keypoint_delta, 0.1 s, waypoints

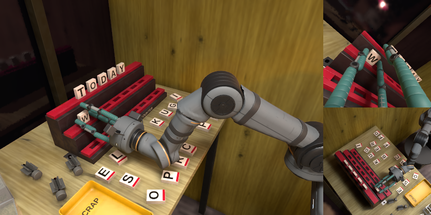R -249 444 628, -86 -10 49, 9 -99 -4, 50. Base. Camera 571, 0 55 83, 100 0 0

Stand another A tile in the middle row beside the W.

R522470493507540488485540500 B500500500
